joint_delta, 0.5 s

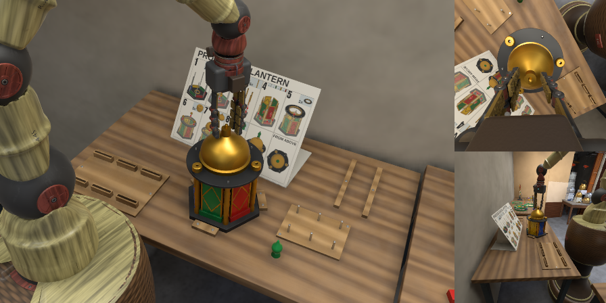R joints 9 -4 32 105 0 47 106, 490 -73 268, 1 0 -100, -91 42 -1, 42. Torso joints 241. Base. Camera -234 -559 929, 64 42 -65, 58 -81 4

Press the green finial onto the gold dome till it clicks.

R570493496503501508429504 B500500500
